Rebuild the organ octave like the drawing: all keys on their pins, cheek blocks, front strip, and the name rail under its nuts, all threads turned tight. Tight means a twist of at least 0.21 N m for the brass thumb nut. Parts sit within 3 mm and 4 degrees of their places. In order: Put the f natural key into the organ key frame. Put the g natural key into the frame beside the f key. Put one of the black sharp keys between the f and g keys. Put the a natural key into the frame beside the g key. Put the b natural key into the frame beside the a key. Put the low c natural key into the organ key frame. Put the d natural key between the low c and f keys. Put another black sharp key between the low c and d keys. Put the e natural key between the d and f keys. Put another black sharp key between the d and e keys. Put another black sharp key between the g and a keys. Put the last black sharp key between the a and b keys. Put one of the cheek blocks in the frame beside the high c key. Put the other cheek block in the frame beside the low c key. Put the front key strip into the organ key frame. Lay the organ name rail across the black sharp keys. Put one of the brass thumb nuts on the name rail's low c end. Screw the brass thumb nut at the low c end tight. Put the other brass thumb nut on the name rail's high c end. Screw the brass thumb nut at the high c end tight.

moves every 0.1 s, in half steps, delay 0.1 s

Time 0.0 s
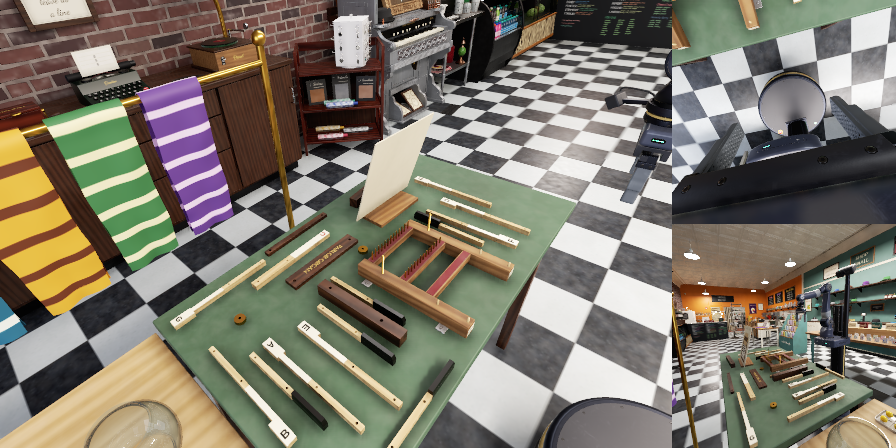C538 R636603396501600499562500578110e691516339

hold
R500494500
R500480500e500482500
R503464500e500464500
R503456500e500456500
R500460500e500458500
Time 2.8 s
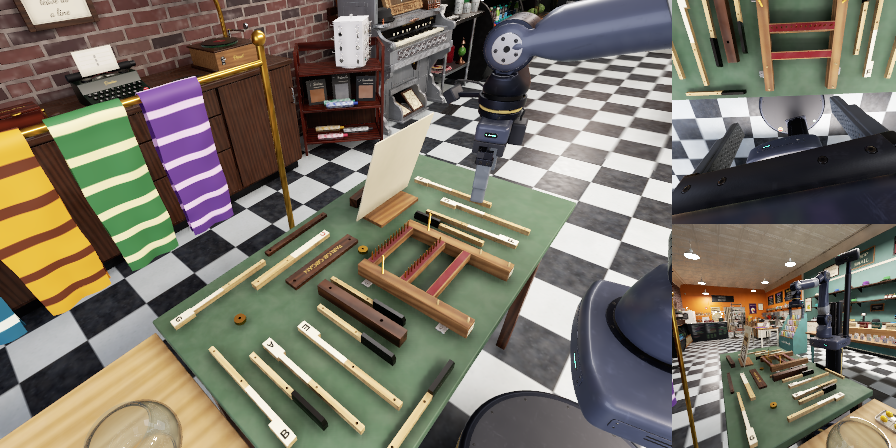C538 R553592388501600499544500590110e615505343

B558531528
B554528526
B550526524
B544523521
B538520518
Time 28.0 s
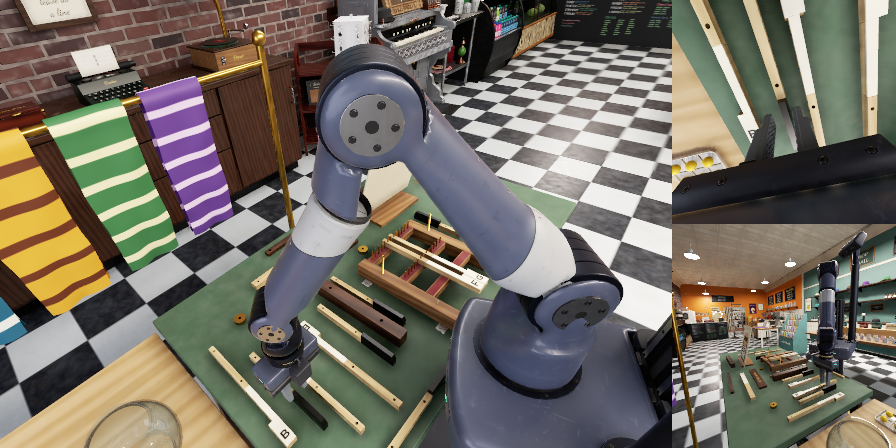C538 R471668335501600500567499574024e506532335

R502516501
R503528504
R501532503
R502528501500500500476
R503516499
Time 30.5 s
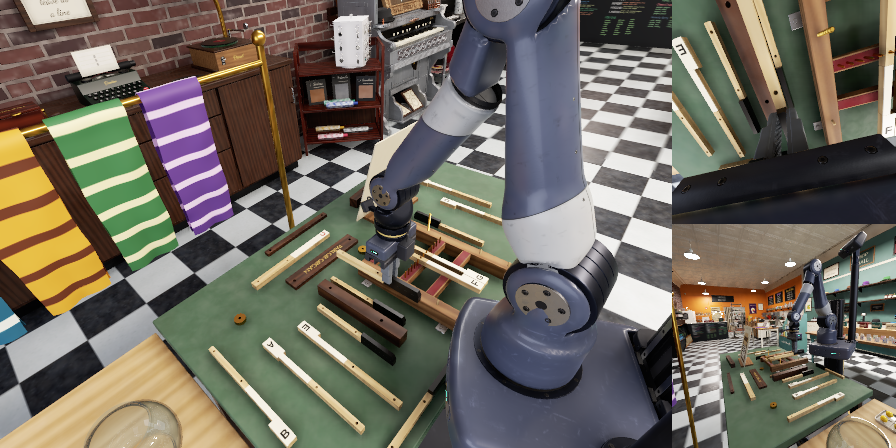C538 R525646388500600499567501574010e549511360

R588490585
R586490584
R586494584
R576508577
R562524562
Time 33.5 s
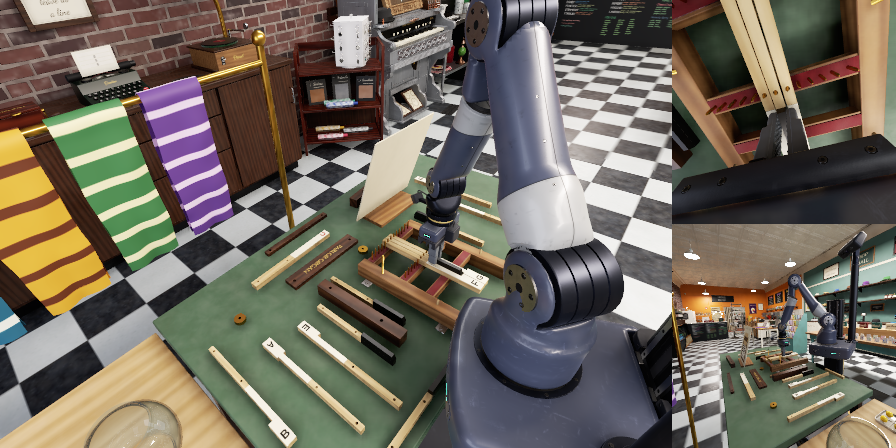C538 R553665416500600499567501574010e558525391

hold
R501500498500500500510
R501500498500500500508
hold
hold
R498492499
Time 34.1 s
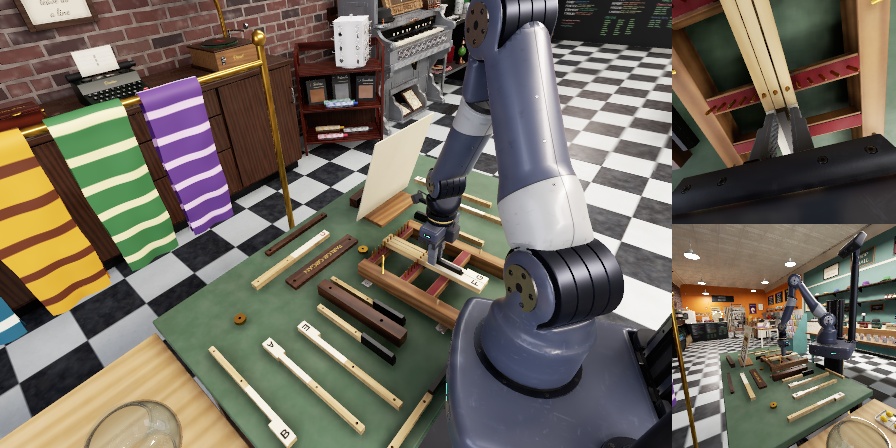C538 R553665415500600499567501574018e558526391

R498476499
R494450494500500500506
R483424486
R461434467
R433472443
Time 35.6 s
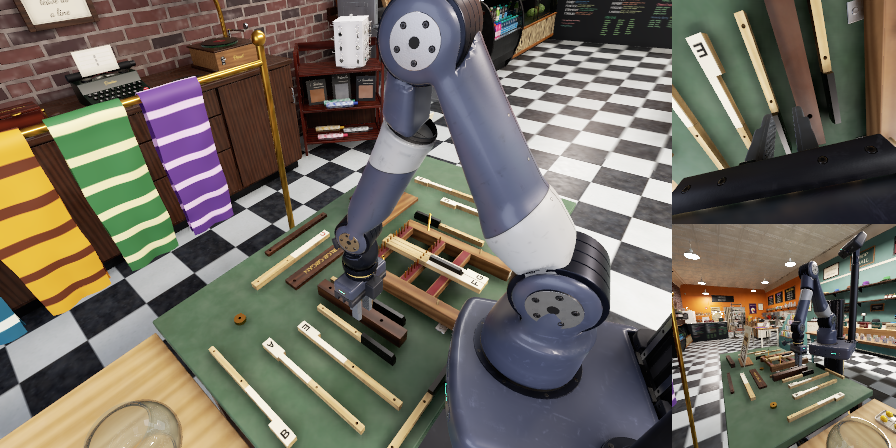C538 R500663370502600500567499574024e521523359

R411526421
R408528422
R420524430
R431520439
R449514456
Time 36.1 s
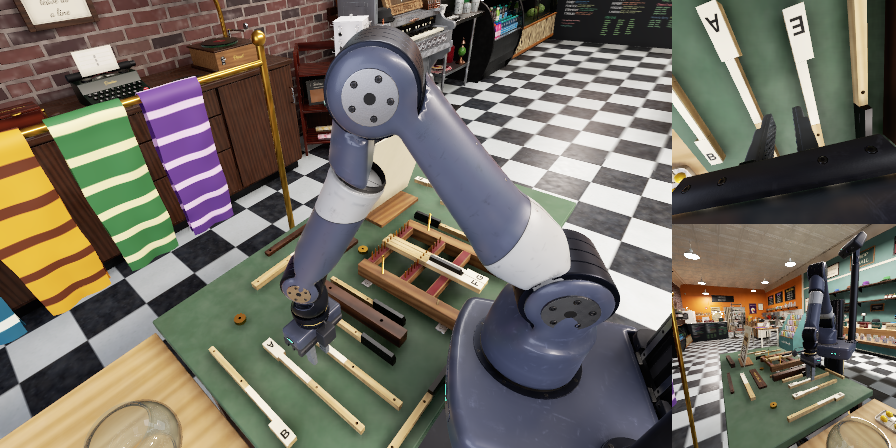C538 R478670350502600500567499574024e507532345

R467510473
R483504486
R494502494
R500500500
hold
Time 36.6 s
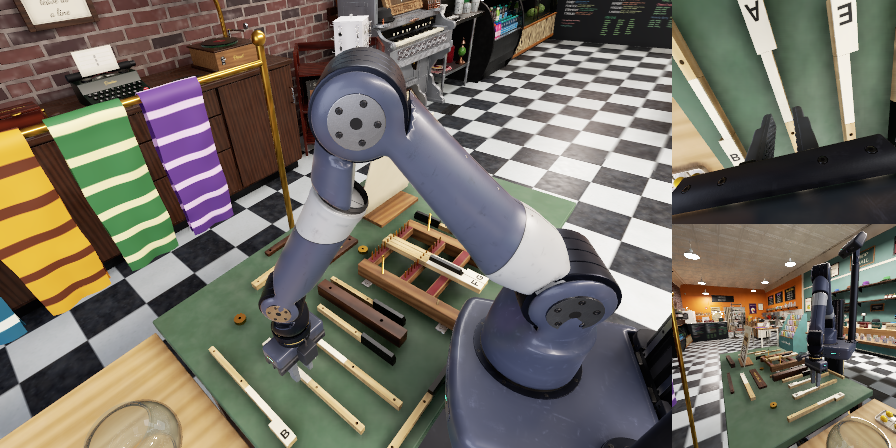C538 R473671346501600500567499574024e504534343

hold
hold
hold
R503498502
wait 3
R502516501
R502530501
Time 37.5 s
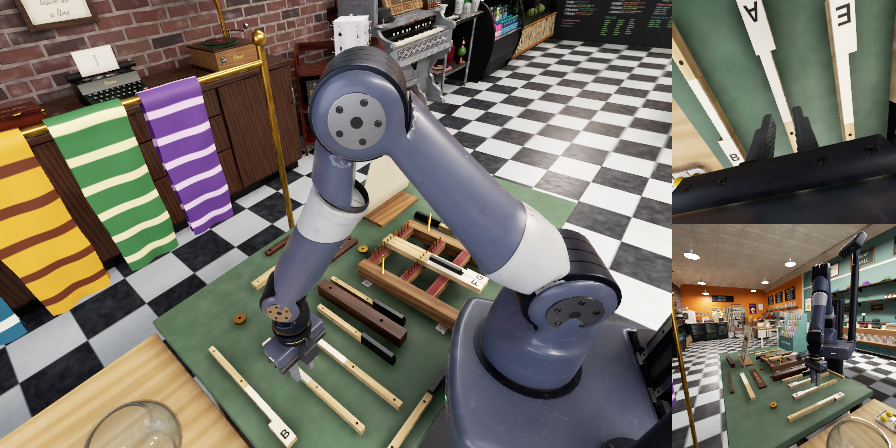C538 R473673346501600500567500574024e503535343

R502534501
R502528501502500501476
R502516501
hold
hold
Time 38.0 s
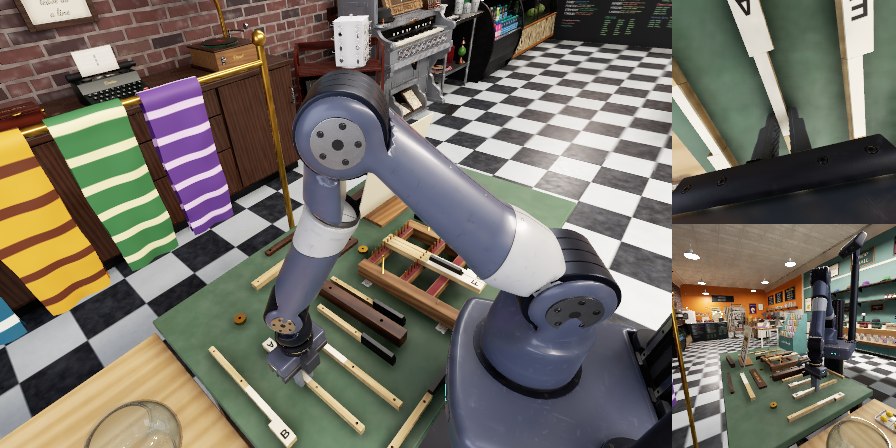C538 R473679346501600500567499574011e500540343

hold
hold
R502496501
R502482501
R503462502
R509428505500506500500
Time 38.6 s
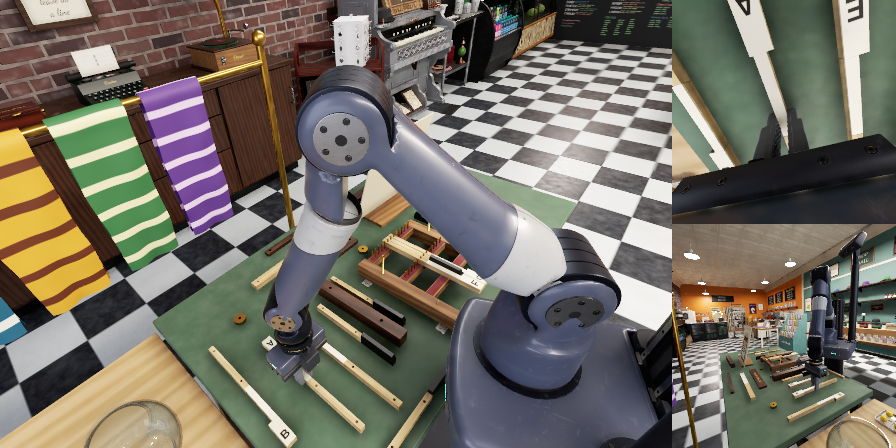C538 R473675346501600500567499574011e502536343

R516404513498516499500
R541406534498538499500
R564428554500562500500
R582456571500582500500
R591480580500592500500
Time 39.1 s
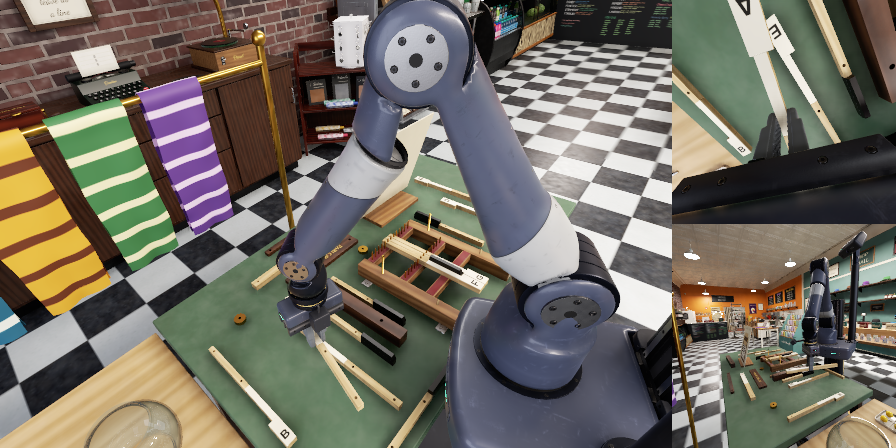C538 R486654357500600499593500537011e523520348

R596490583500596500500
R598490584501598498500
R596492583501596498500
R594492582501596498500
R594490582501596498500
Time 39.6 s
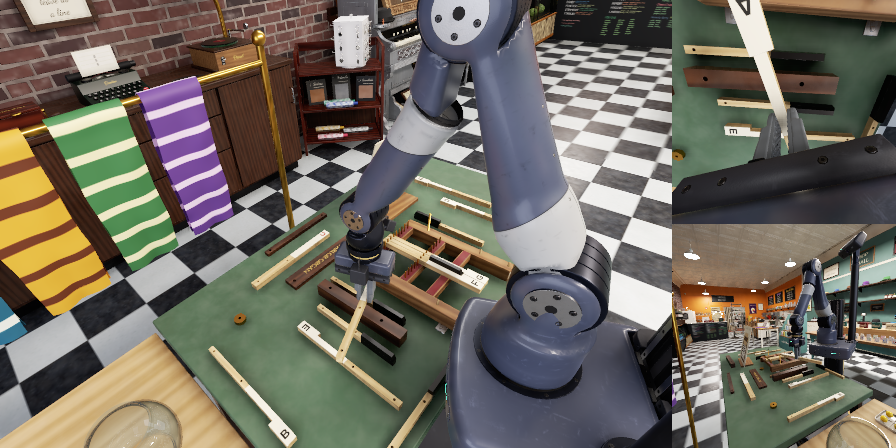C538 R512651380500600499585499447011e538515360

R596490583501596498500
R596490583501596498500
R596492583501596498500
R596492583501596498500
R598490584501598498500
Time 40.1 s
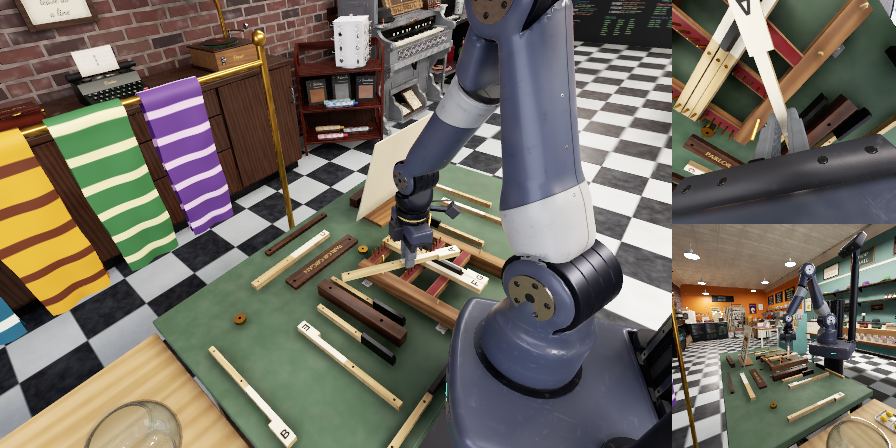C538 R537649402499600498509498400011e554514370

R592490578502592497500
R584494572502582497500
R571504562501570498500
R555520549500556500500
R536542534501538498500
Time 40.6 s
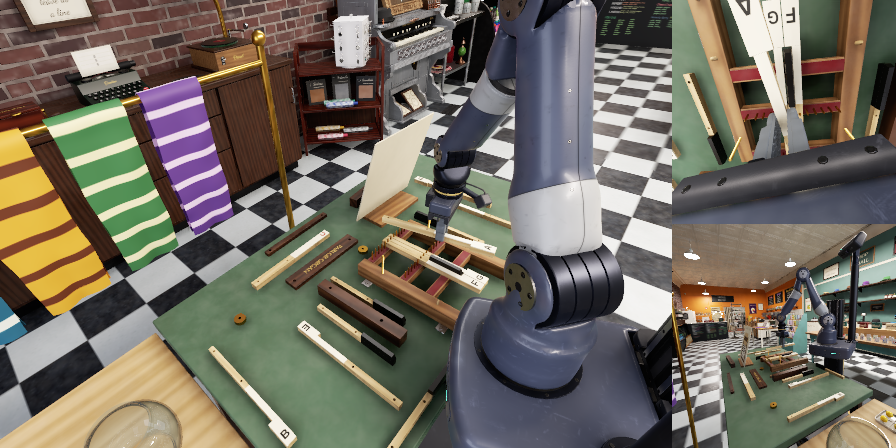C538 R558649420499600499440498420011e564517379

R518554517501520498500
R506548506
R502534501
R500516500
hold
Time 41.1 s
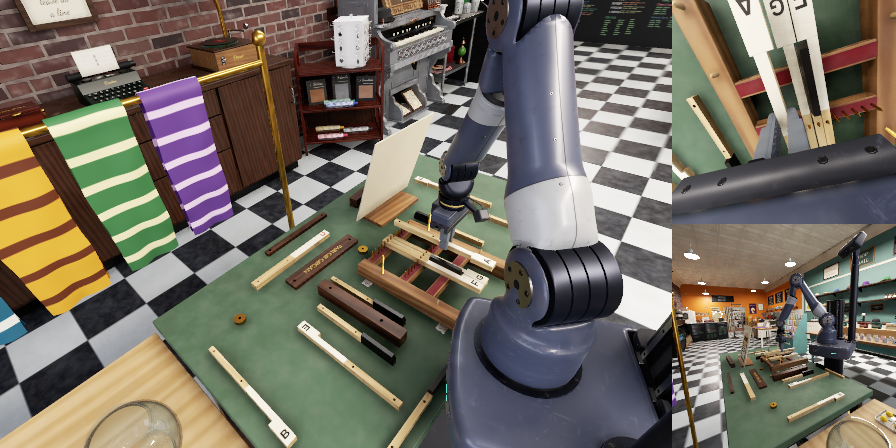C538 R561660422500600499433499426011e565523389

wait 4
R498500499
hold
hold
hold
R499500497
R499502497
R501508498
R501514498
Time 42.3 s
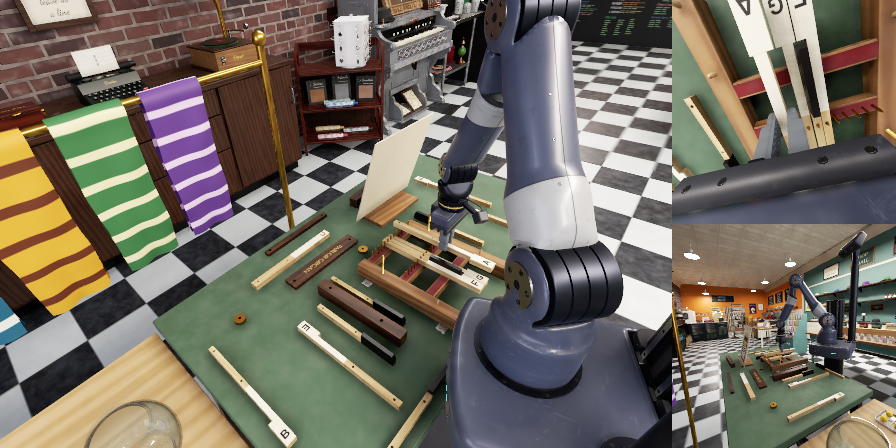C538 R560661422500600499433499426011e564524390

R501524498
R500532500
R500530500
R500524500
R499514497
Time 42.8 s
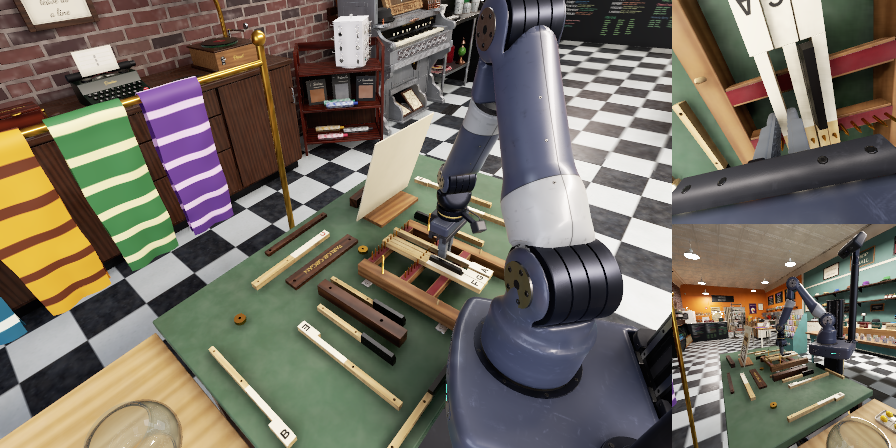C538 R561668422500600499433499426011e564529396

hold
hold
R501500498500500500510
R501500498500500500506
hold
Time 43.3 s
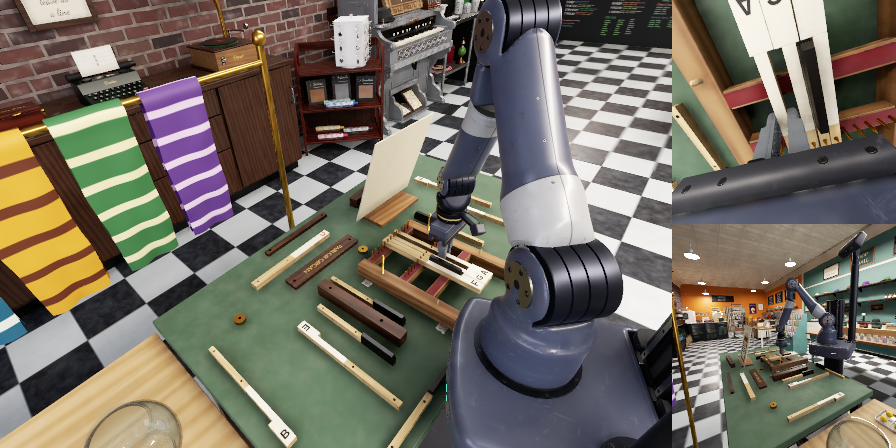C538 R561669422500600499433499426017e564529396

hold
R500490500
R500474500
R493448496500496500507
R484418491500490500500
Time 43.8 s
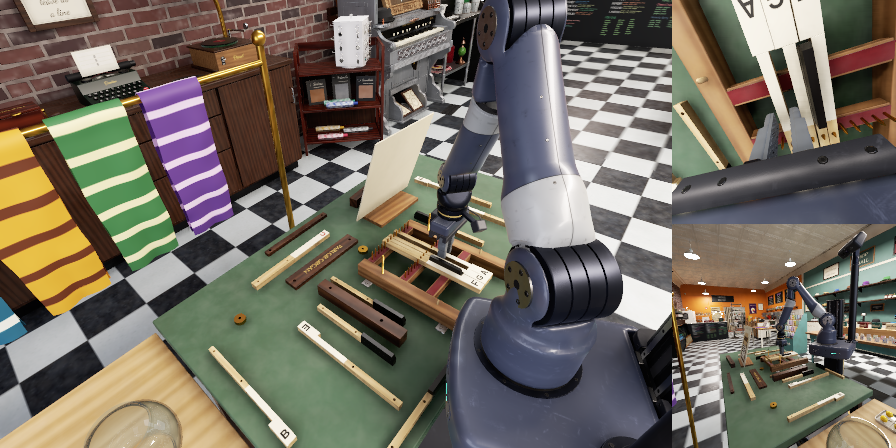C538 R560663422500600499434499425021e564525392

R459426475500472500500
R422462455500446500500
R397496443500428500500
R391512437500422500500
R391518437499422502500
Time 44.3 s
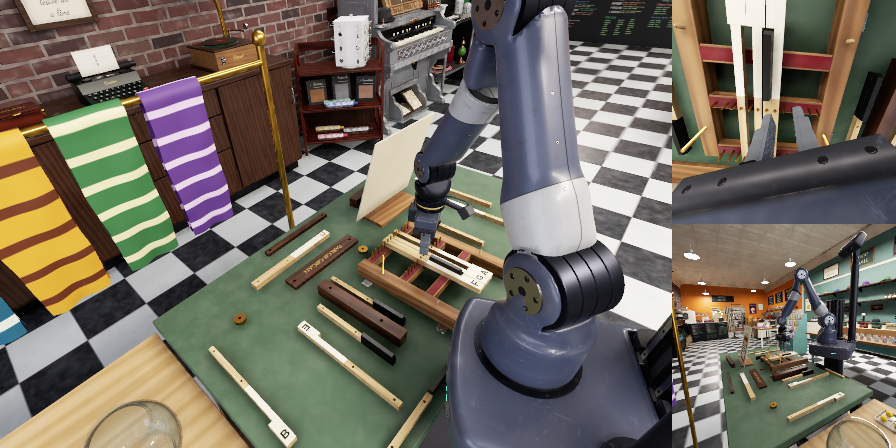C538 R539654410501600500479500402024e552518378

R392520438499424502500
R392518438499424502500
R391518437499422502500
R391518437499422502500
R391518437499424502500
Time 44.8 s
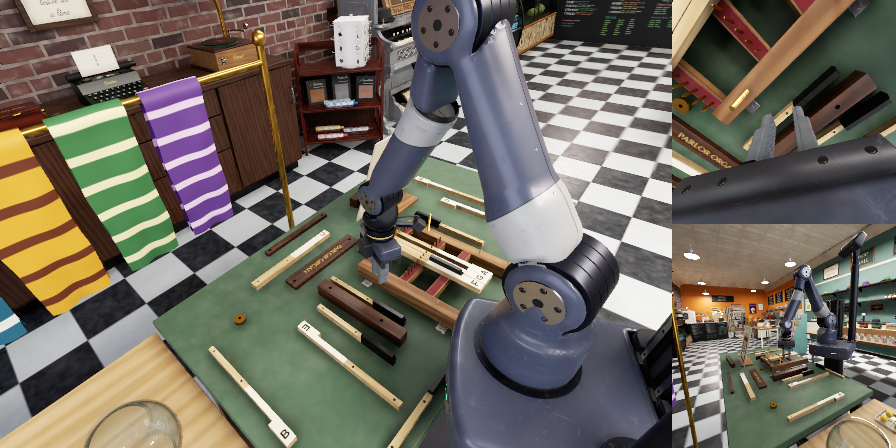C538 R510659393501600500550499413024e533522371

R392518438499424502500
R392518438500422500500
R391518437500422500500
R392518438499424502500
R392518435499422502500
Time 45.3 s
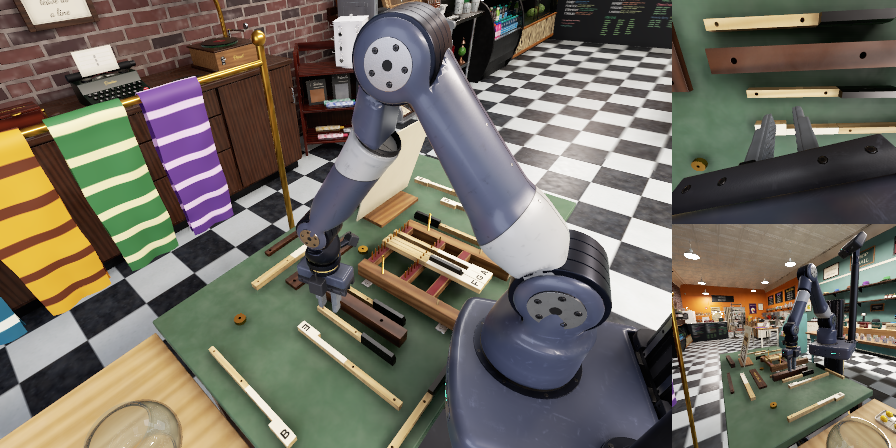C538 R480664376501600500595499469024e514529360

R394518439499424502500
R394518439497424501500
R392516438497424501500
R399514442499428502500
R408514447499434502500
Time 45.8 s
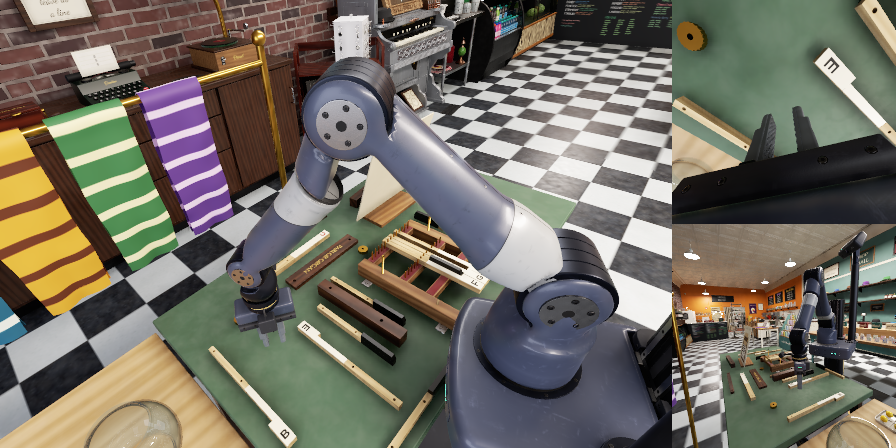C538 R451669359501600500592499540024e500541349

R420512454499442502500
R438510463499454502500
R457506474500468500500
R474502485500480500500
R486500492499490502500
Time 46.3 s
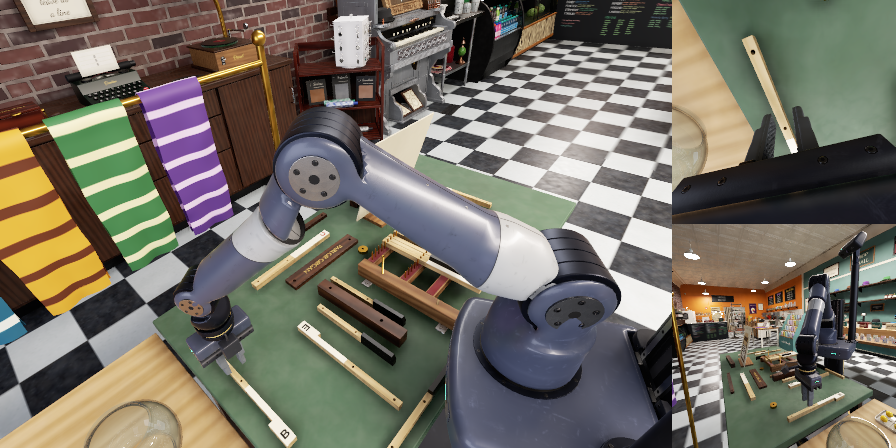C538 R436671350502600500569499572024e492550344

R497500498499496502500
hold
R502498501
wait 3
R503498502
R505498503
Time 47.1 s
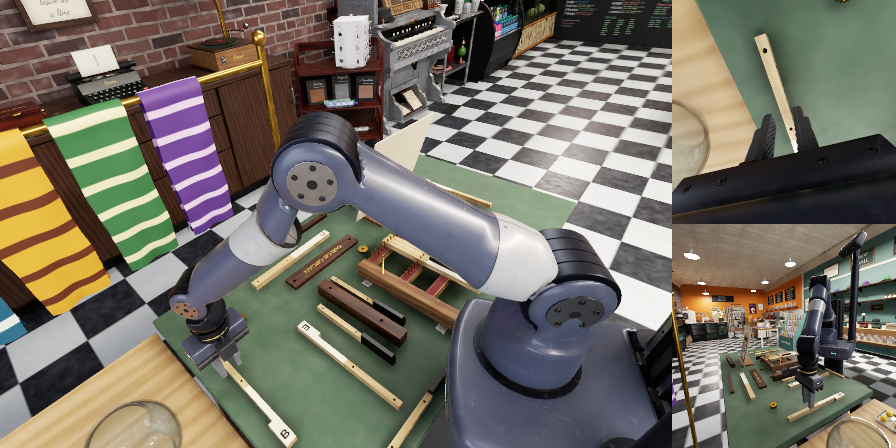C538 R435672349501600500568500573024e492551344

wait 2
R503498499
R503500499
R502514501
R502528501
R502532501
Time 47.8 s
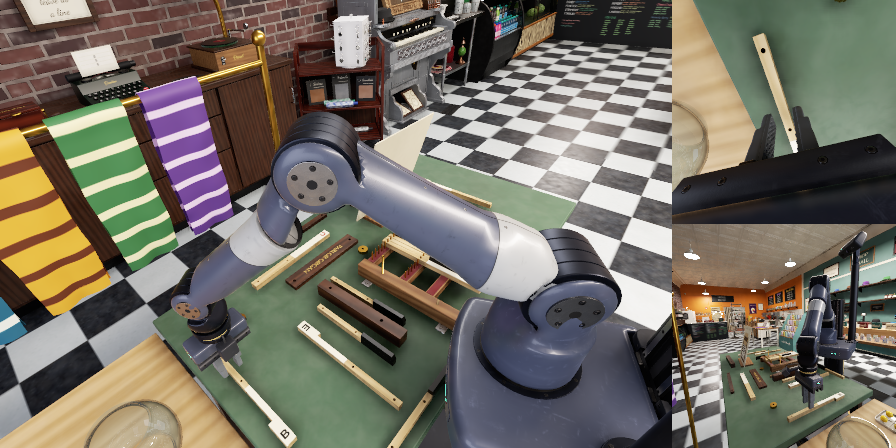C538 R435674350501600500568500573024e491553344

R502528501502500501476
R502514501
hold
R502498501
R502496501
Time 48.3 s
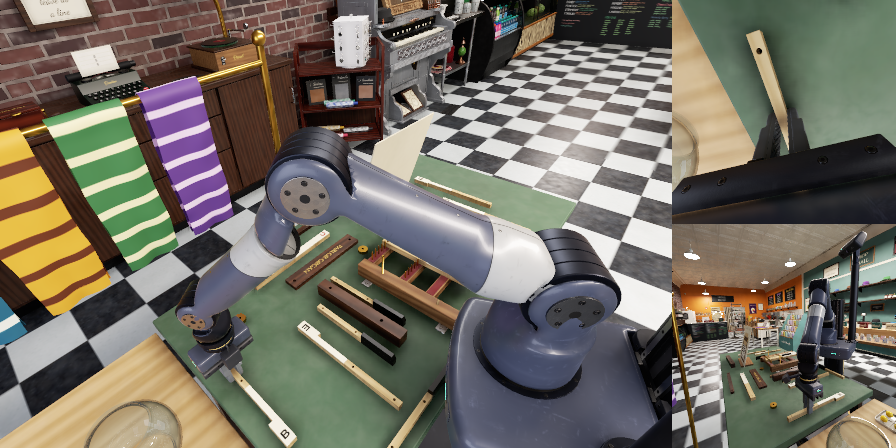C538 R435679350501600500568499573011e490555344

R502482501
R503462502
R514434512
R529418525
R555430549
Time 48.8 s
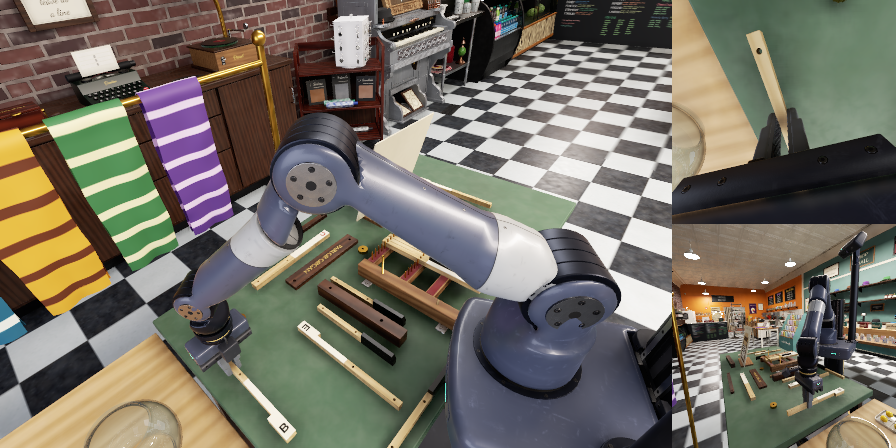C538 R437669351500600500568499573011e495545345

R580452570
R591470580498500499500
R589476579
R592478581
R592478581
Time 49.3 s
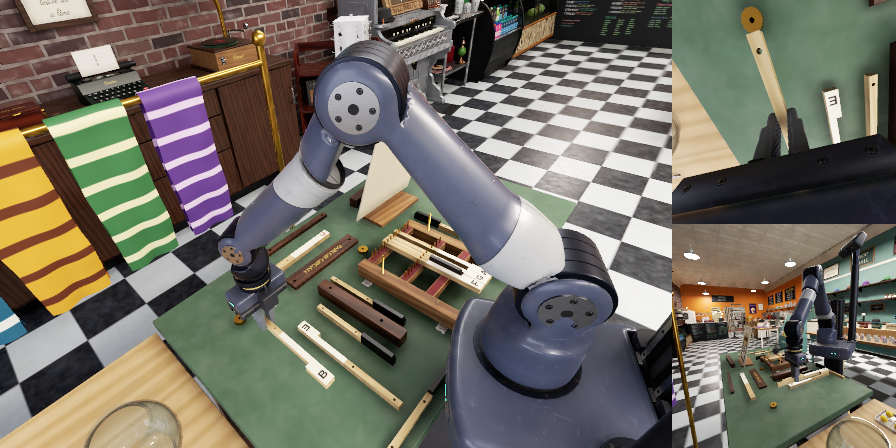C538 R458658371500600499568500573011e510531356

R594478582
R592480581
R591480580
R592478581
R591478580
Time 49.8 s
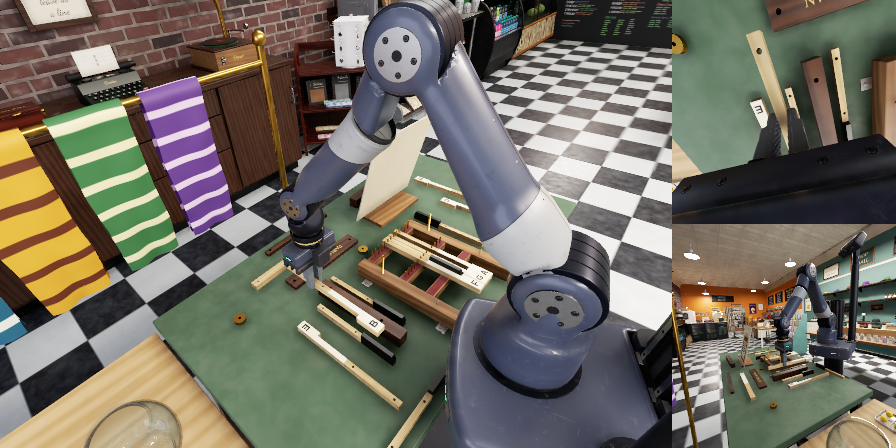C538 R483652393500600499568501573011e526523367

R592478581
R594480577
R595484573
R600488571501498498500
R603494566
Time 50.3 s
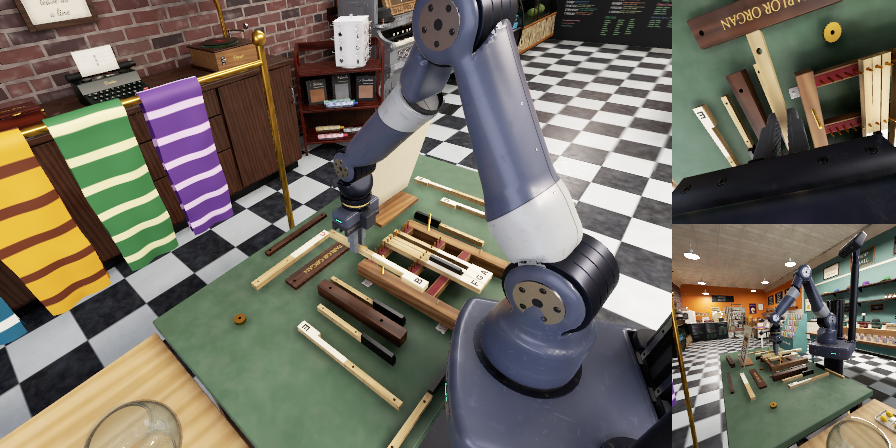C538 R509647414500600499568501573011e542520375

R608496562
R609498558
R608498557
R604502555
R592514549
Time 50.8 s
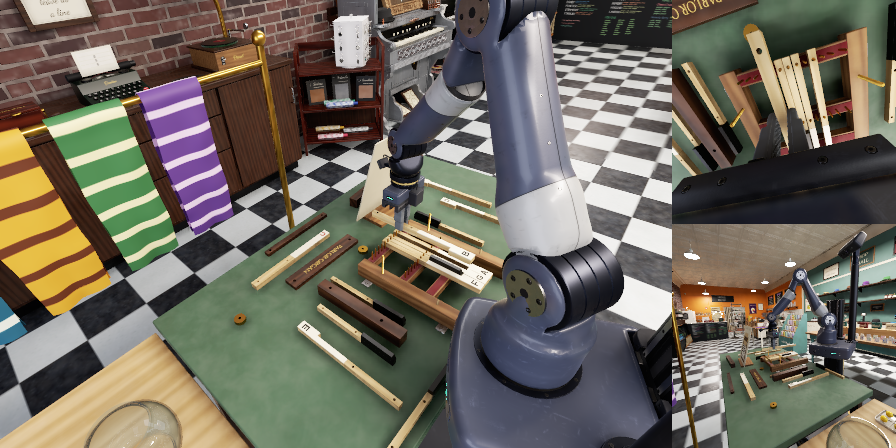C538 R538646431500600499567501574011e556520383

R576528540
R547544526
R526556515
R510548506
R502530501
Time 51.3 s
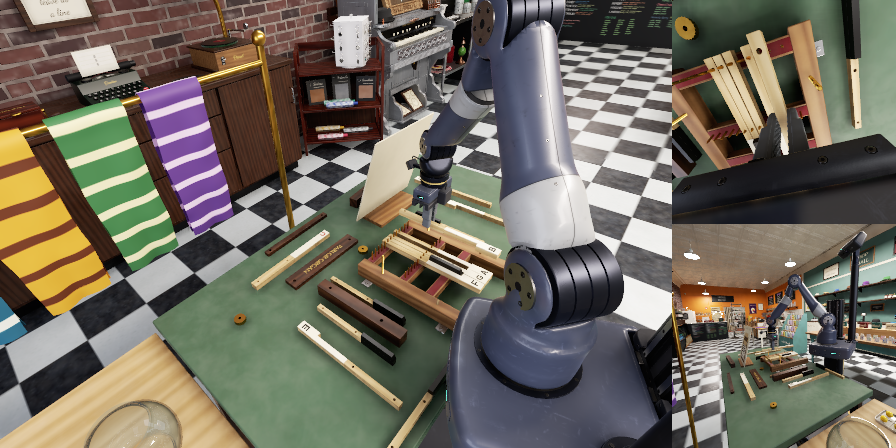C538 R553657439500600499567501574011e561528394

R498514499
hold
hold
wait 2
R499498497
hold
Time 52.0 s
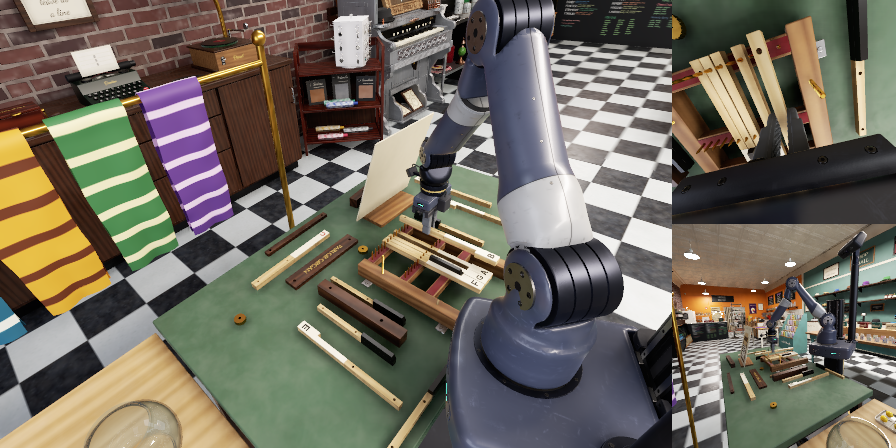C538 R553660439500600499567501574011e560529395

R499500497
hold
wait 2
R501510498
R501520498
R501528498
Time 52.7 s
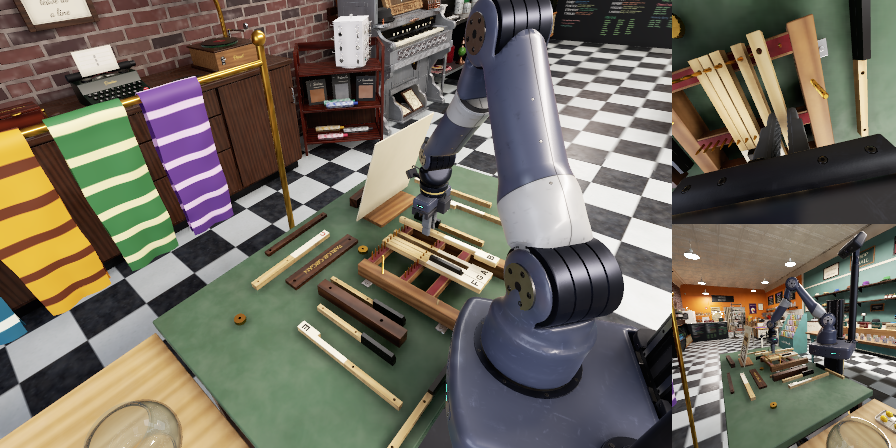C538 R553662438500600499567501574011e560530397

R499530497
R498528499
R500522500
R501512498
hold
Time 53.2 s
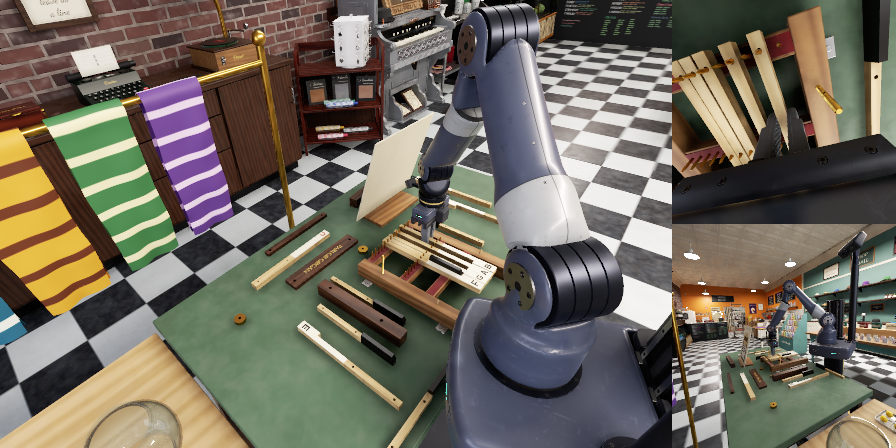C538 R553669438500600499567501574011e559534401

hold
R501500498500500500510
R501500498500500500506
hold
hold
R500490500
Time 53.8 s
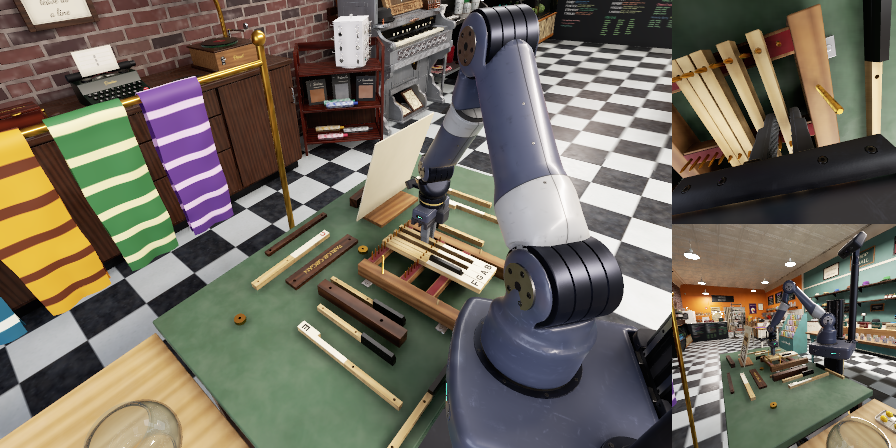C538 R553669438500600499567501574017e559534401

R500474500
R491448500502504501517
R478422499500510500500
R448432499500524500500
R409470500500544500500
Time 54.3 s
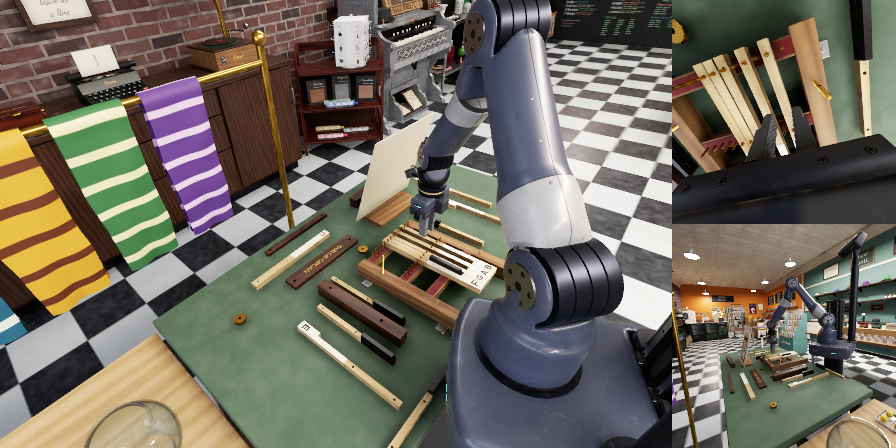C538 R549656439500600499572500570031e558526392

R383506501500556500500
R377520503500558500500
R375522502499560502500
R378522501499560502500
R378524501500560500500
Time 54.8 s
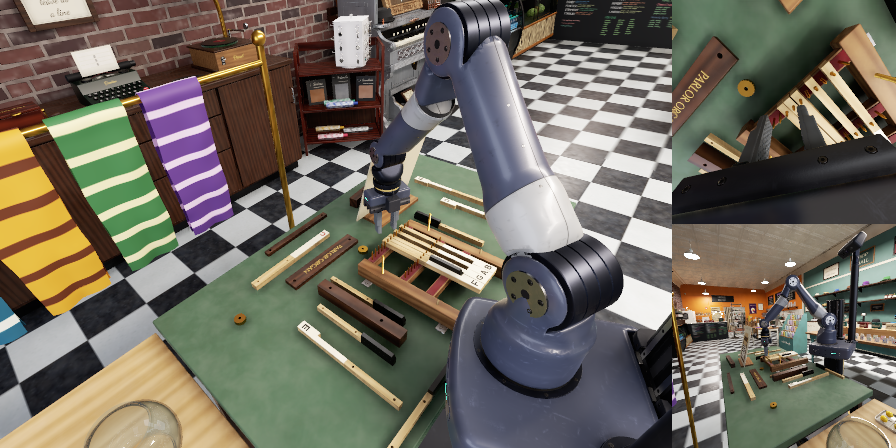C538 R518658439501600499597500524034e539534393

R378524501502560501500
R378524501501560503500
R380522502501560503500
R384522502500556500500
R390520501500554500500
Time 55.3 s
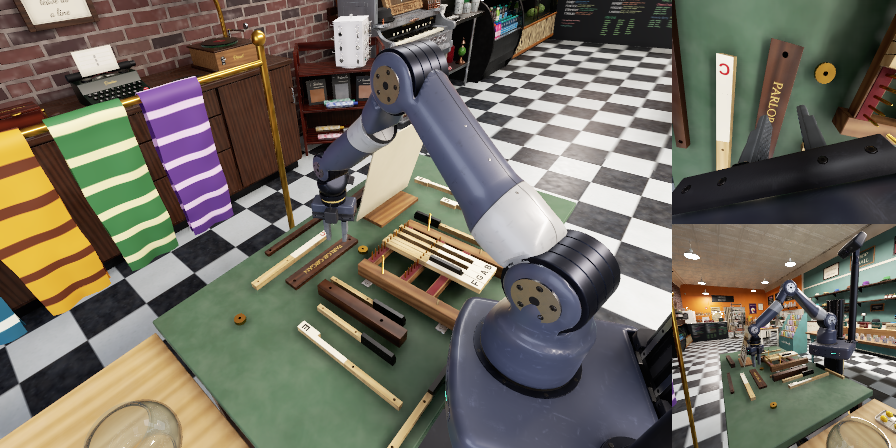C538 R484665439501600499595499468034e520548394

R400518499501550503500
R419514501501540503500
R444510501502528501500
R466506499500518500500
R482500499499510502500
